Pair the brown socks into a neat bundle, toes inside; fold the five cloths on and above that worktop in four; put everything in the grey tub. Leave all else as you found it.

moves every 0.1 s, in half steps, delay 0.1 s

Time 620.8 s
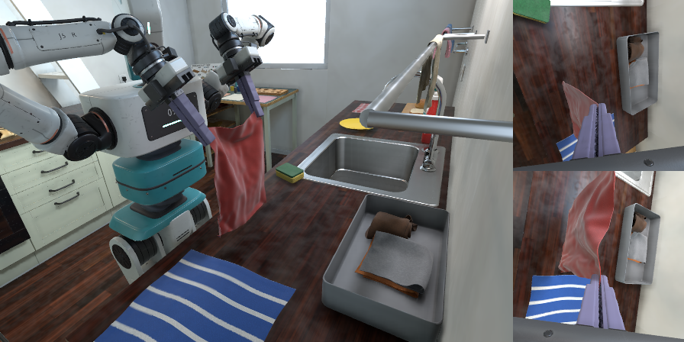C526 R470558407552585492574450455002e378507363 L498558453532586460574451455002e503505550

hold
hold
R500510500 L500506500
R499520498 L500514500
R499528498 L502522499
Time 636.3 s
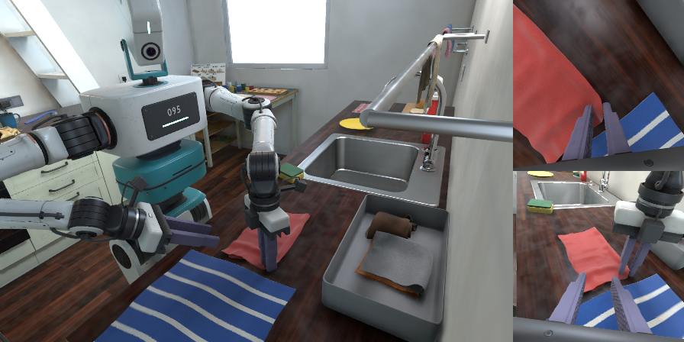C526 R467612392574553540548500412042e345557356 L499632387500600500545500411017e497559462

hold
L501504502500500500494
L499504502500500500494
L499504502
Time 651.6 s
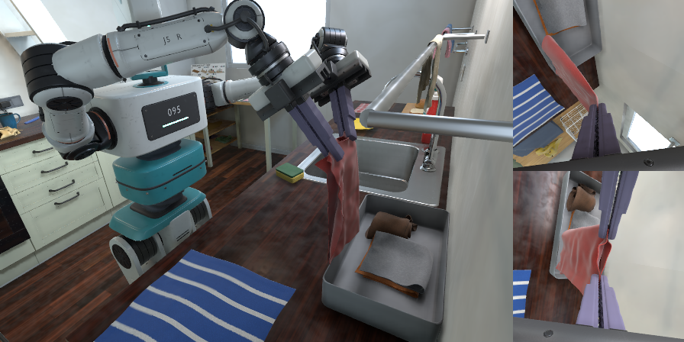C526 R532555368556582486571444457003e422514370 L542553386499561421571445457003e524542505

R514522492499500496500 L514522492499500498500
R512528492e504506499 L512528492
R511530493498500499500 L512530492499500496500
R509528495 L511530495
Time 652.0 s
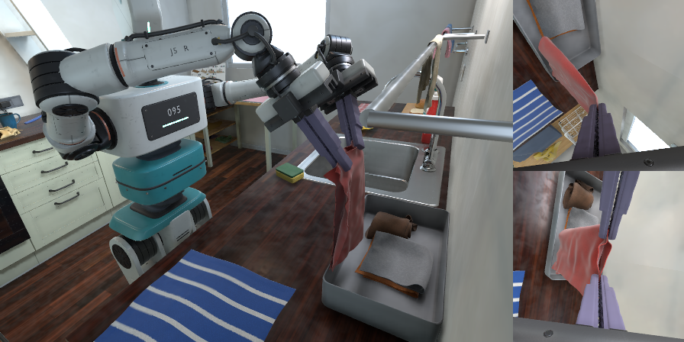C526 R536560366557581486570443457003e423516369 L545557383500561420571444457003e524545503

R507530496499500498500 L509528495
R505530496 L507528496499498498500
R503526495499500498500 L505526496
R503522497 L504524499499500498500
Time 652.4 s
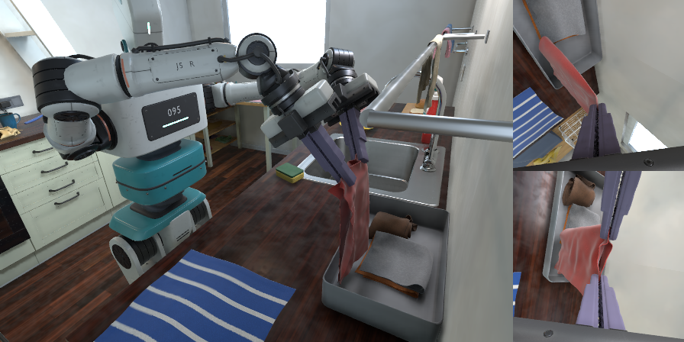C526 R537566365558580485570442458003e424519368 L547564382501560420570442458003e524548504

R502518499498500499500 L504520499
R502516499 L504514499499498498500
R503512497499500498500 L503512497
R505514495499500498500 L505514496499500496500
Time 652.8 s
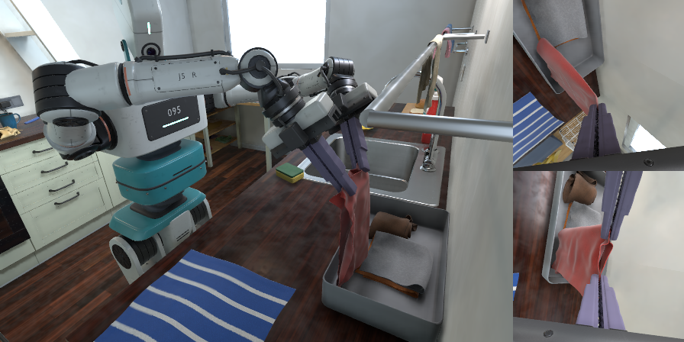C526 R538571365558580484569441458003e424520367 L548568382502560420570442458003e525551504

R507520494497500497500 L509520495
R511524493497500497500 L511522495499500496500
R514526492496500495500 L514522492496500495500
R516526489496500495500e506506500 L518524489496500495500
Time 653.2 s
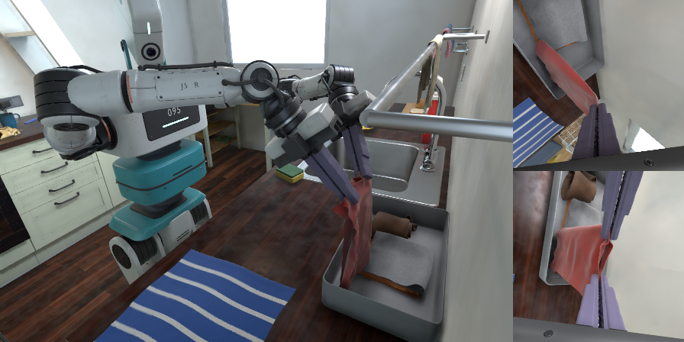C526 R540575364560578483568439459003e424522366 L550572381503559420568440458003e525553504

R517524487496500493500 L520524488496498493500
R521522486495500491500 L522520488497498490500
R523522485495500491500 L525518485497498488500
R525520485493500491500 L527518484497496488500
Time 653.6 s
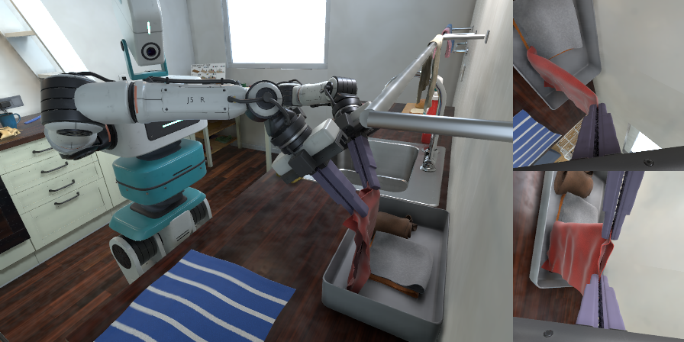C526 R544580361564575481565435461003e426525366 L554577378507557418565435460003e524556502

R525520485493500491500 L527518484497496488500
R525520485495500491500 L527518484497498488500
R522520483495500491500 L525520485495498491500
R522522483493502491500 L525520485495496491500
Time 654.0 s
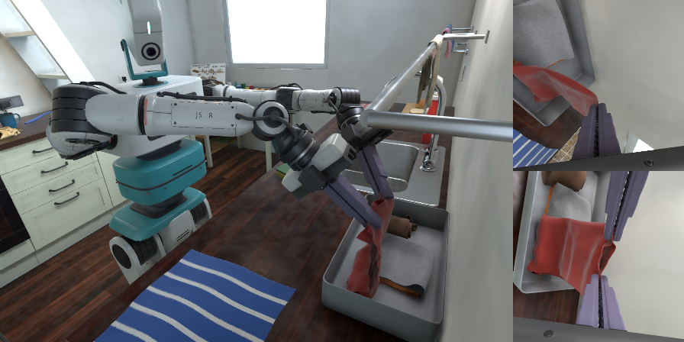C526 R549585358569570479560429463003e429529366 L560581375513554417560429463003e523558499

R523522485493500491500 L525520487495496491500
R523522485495500491500 L525520487497498490500
R520522484495500491500e516512506 L523520487497498490500
R519524486493500491500 L522520488497496490500
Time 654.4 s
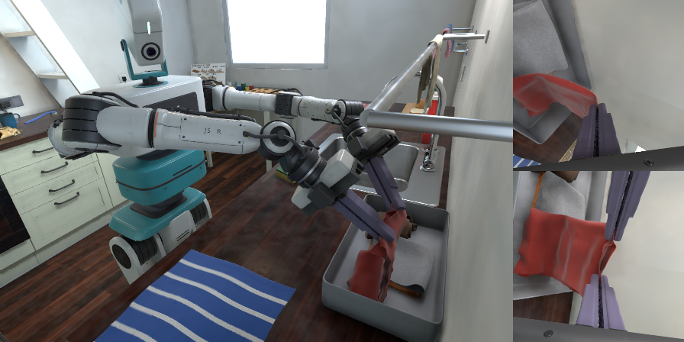C526 R555590355573564476556424466003e432533367 L565586371518551416556424466003e522561496

R521522486494500493500 L523522487498496492500
R521526486496502495500 L523526487498498492500
R520528484496502495500 L522526488498496492500
R520528484496500495500 L522526488498496492500
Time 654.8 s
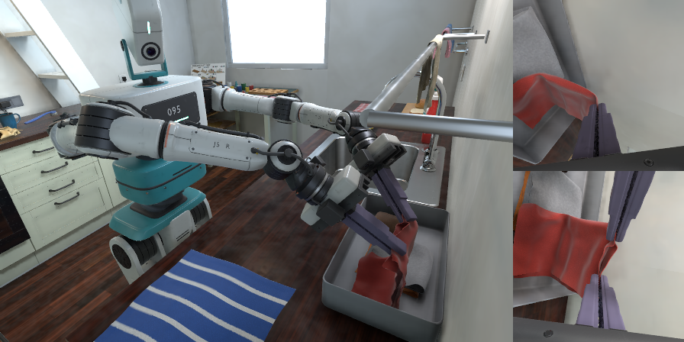C526 R559595352576559474551420469003e435537368 L570591368522548415551420468003e520564492

R519528485496500495500 L520526488498496494500
R517528487496500495500 L518526491498496494500
R511526493 L511524495
R501524498 L502522499501496498500
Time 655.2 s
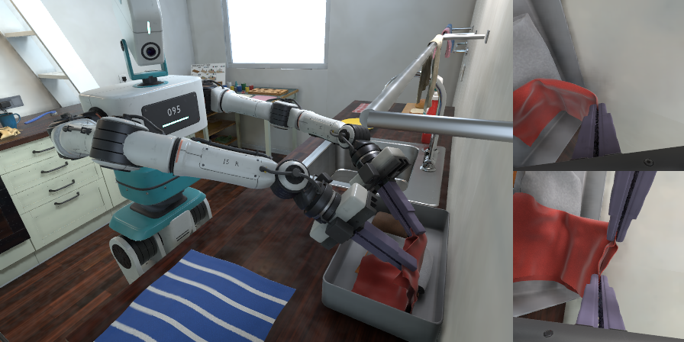C526 R564602349578556473548418471003e439543370 L574597366527546415548418470003e518567488

R489522505503502503500 L490520509505498503500
R480522510507500511500 L478520517507498511500
R477522513508500514500 L472522520508500514500
R475524513509500516500 L474524520511500516500
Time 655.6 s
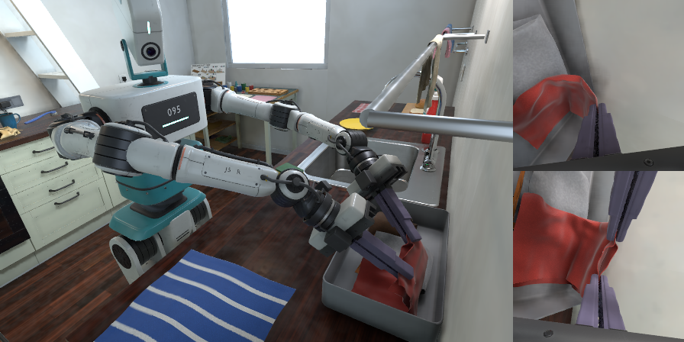C526 R562607350577559474551420469003e439545370 L571602367526549417551420469003e518568489

R478524510509502516500 L476524517511500516500
R480522510508500514500 L479520514508500514500
R484518511508500512500 L485516512507500511500
R488512508507500509500 L488514510507500509500
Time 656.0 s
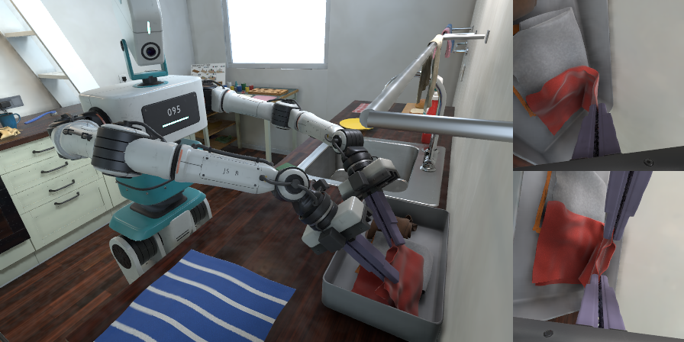C526 R557612353569569478559428464003e438545369 L566607371520557420560428464003e519568492

R493508504
R498504501501500502500
hold
hold
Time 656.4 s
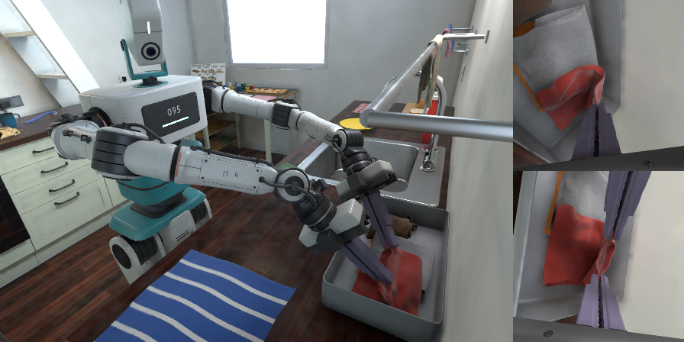C526 R556614354567572480562432462003e438546369 L564609372518560422562432462003e519568492

R496500501501500502500e501488504 L497502503
R493502504e501488502 L492504508501500502500
R490504509501500504500 L489508511504500505500
R488506510502502506500 L485510514504500505500
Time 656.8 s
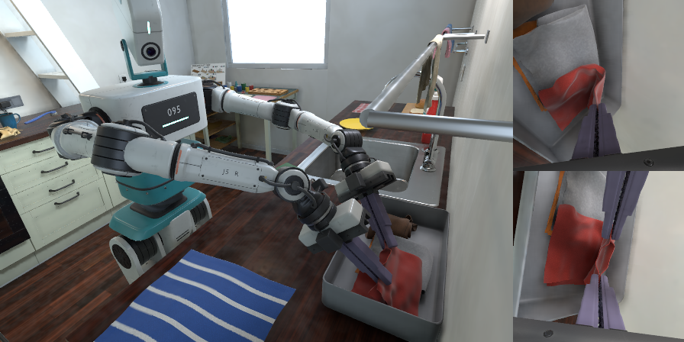C526 R555614354566572480563432462003e438545369 L564609372518560422563432462003e520569493

R486508510504502507500 L483512515504500505500
R485512514504500507500 L484514517504500507500
R485514514504500507500 L486516516506500507500
R487516514504500507500 L488518516506500507500
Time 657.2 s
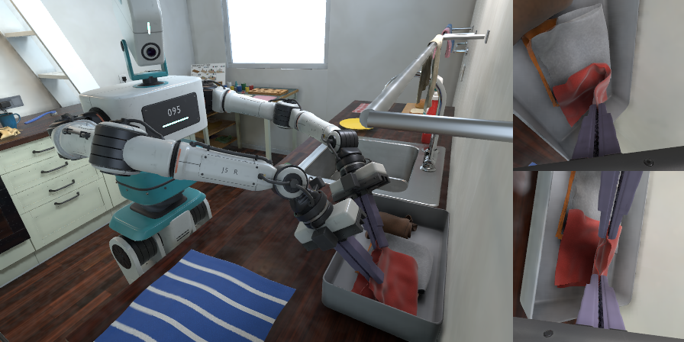C526 R552616357563576482566436460003e438544369 L560612375515563424566436460003e521569496

R490518515504500507500 L490520515504500507500
R492522515504500505500 L492522515504500507500
R497522511504500505500 L497522513
R502522508 L503522510
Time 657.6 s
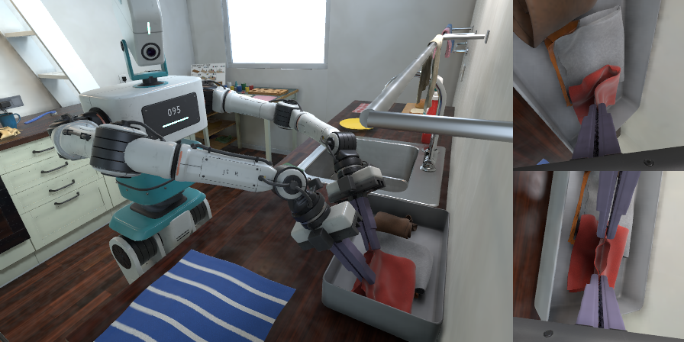C526 R550620360559579484568440458003e438545369 L558616379511566426569441458003e522570498

R505522505501500502500 L506520507502500501500
R507520504 L507518504
R509516502 L507514502501500502500
R508512500501500502500 L507510502
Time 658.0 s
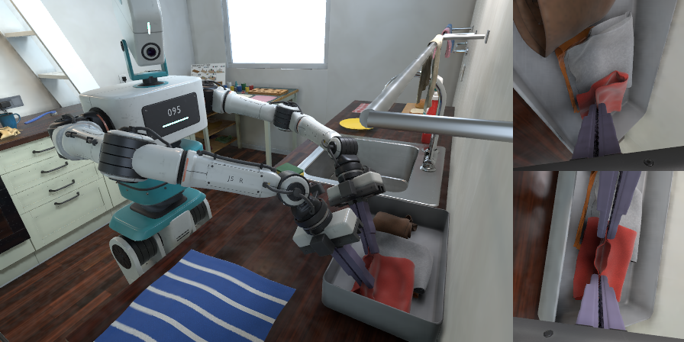C526 R551625362558580485570442458003e440549370 L559621380511567427569442457003e521572499

L505506503
R500502500
hold
hold
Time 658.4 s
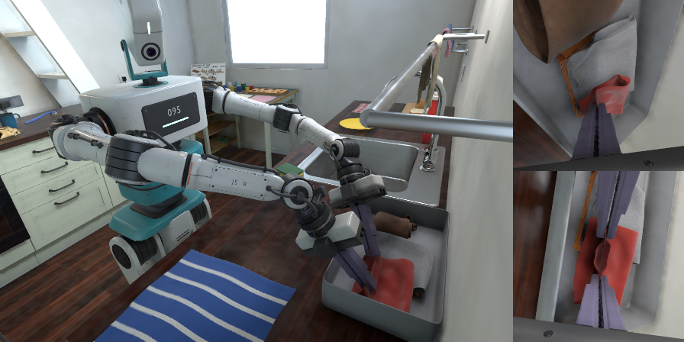C526 R552626362557581485570443458003e441551372 L559622380510567426570442458003e521573498

R499500498500500500515 L502500499502500499515
hold
hold
R501500502 L498500501
R497498505 L495498504501500502500
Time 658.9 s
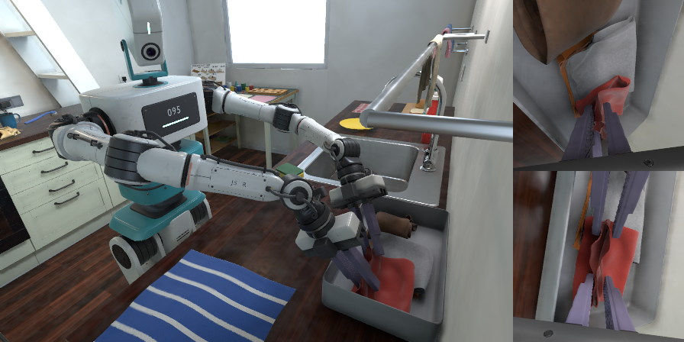C526 R552626362557581485570443458018e441551371 L560622381510567427570443457018e521573498

R491494507501500502500 L491494507
R486488508503500503500 L488486510503498503500
R482484511504500505500 L485482512505498503500
R483478513504500507500 L483476515507498504500
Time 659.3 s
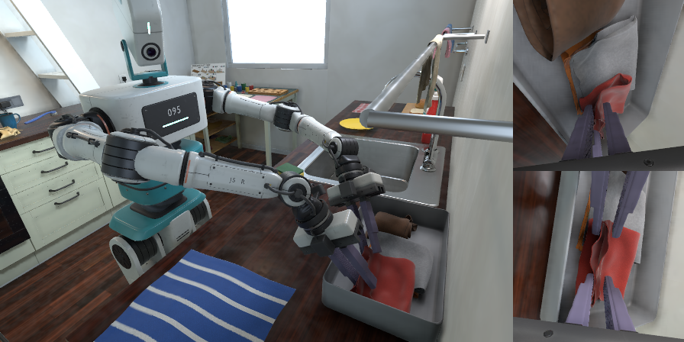C526 R550625363556582486571444457018e440549370 L558621382510568428571444457018e522572500

R483474513505500509500 L486470518510496506500
R484470511507500511500e499478502 L489468520512496505500
R486468508507500511500 L491468521511496503500
R490470509505500509500 L496468522509496502500
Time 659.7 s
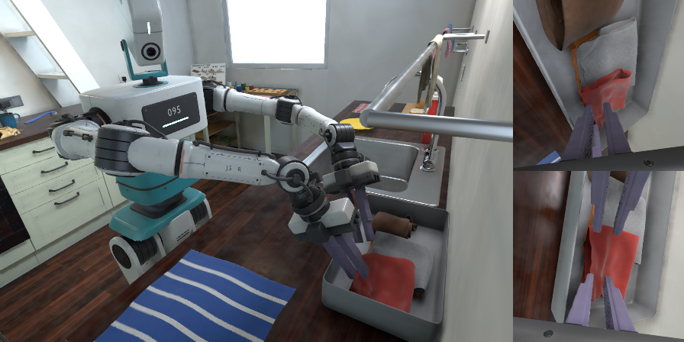C526 R546619365551585489574450455018e439545370 L555615386509573433574449455018e523566502

R492470508504500505500 L501470525508496500500
R494470508503500503500 L504472528508498498500
R496472507503500503500 L504472530506498498500
R496472507501500504500 L507472531506496498500
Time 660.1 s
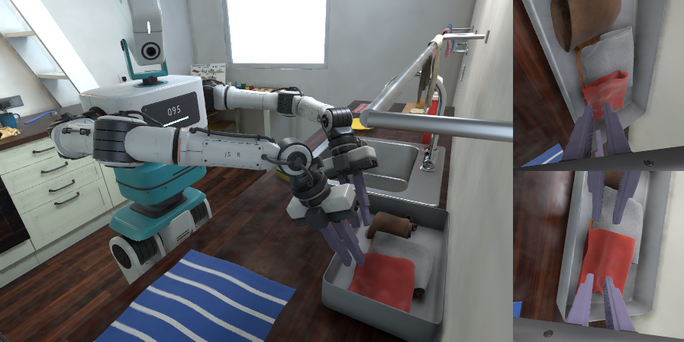C526 R544613367547588492576455453018e438541370 L555608391511577438575452454018e525561505

R496472509501500504500 L505474532506496498500
R494474510 L504474530508496498500
R494474510 L504474530508498498500
R496474507 L507474531505498496500
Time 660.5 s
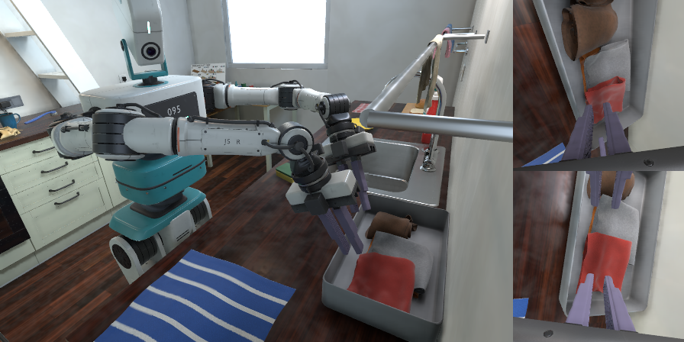C526 R543607369545589493577457453018e438538371 L556602398514580442576453454018e526556509

R496476509 L505476532505496496500
R497478511e497480505 L507476531505496496500
R496480509 L506480529506498498500e501476518
R496484507 L505482526504498499500e501482518
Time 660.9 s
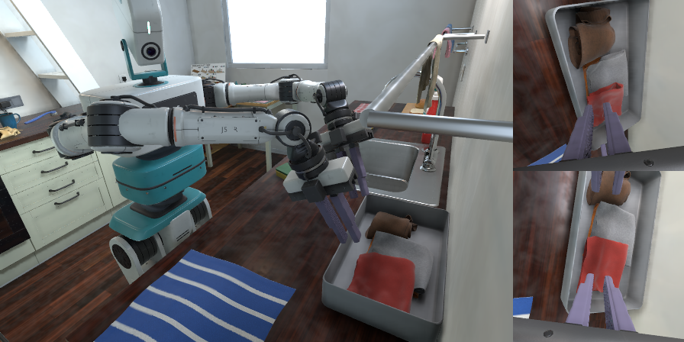C526 R542601371545589493577457453018e437535371 L557596405518582445576453454018e527553514

R497486505 L503486520504498499500e501490510
R499492504 L503492512
R499498502 L501498504
hold
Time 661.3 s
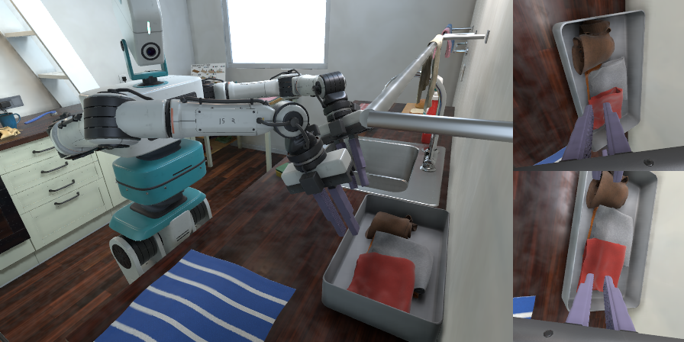C526 R542598373545589493577457453018e437533372 L558593410519583448576454454018e527550517

hold
R500490506503504497500 L500498516498498501500
R500480515506508490503 L499494534496496501503
R498468523508510485500 L499492550494496502500
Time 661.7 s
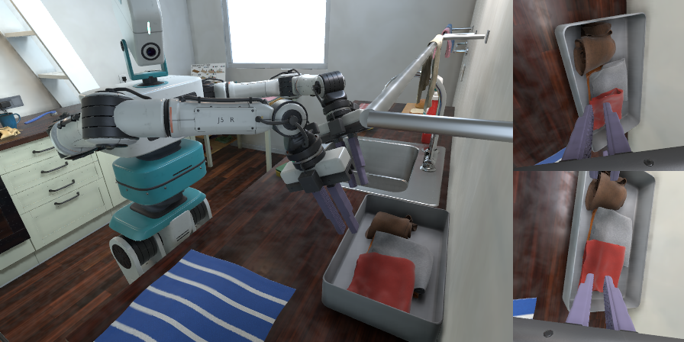C526 R541597374546588493575457450018e436532371 L558593412520583447576453455018e527550519

R497462528509512481504 L498490559495494504504
R500458531513514478500 L497490565493492506500
R501456535514516477500 L496490569491494507500
R504454536514518475500e472466495 L498490569491494507500
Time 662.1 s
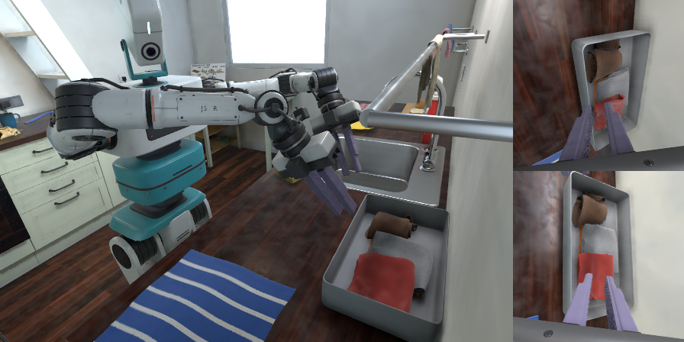C526 R541588380559581495563451440022e430527367 L557591426520580444580453462022e527551533

R506454536514518475503e475466501 L497490563491492507503
R507456533514516475500e480470503 L495492555491492507500
R511458532514516475500e485474506 L492494548493492506500
R515458533516514477500e491480507 L490496540491492507500
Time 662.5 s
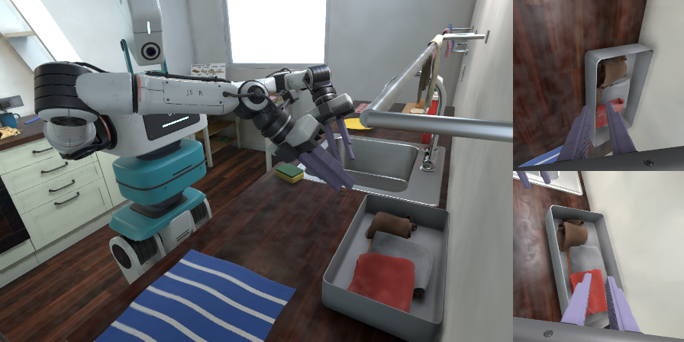C526 R543578388572569494544447427025e424520367 L556589439520577440584454470025e523553549

R517460533518512476503 L489498534490494509503
R520460534523508477500 L489498528489494511500
R520462536525502479500 L487500522488494516500
R522464533525500479500 L487500520486494516500
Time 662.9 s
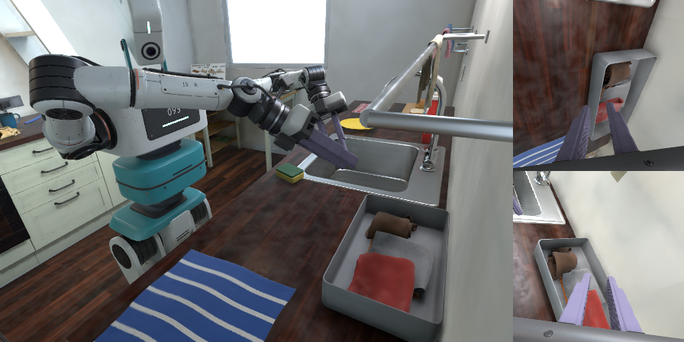C526 R547569395583556498529453417028e423517368 L554588446518573434588458478028e519554559

R524464533525500479500 L489500520486494516500
R526462534527500478500 L488500518486494516500
R528462534525500479503e512532490 L488500516486496516503
R530464533525500479500e516540491 L487502514486496516500
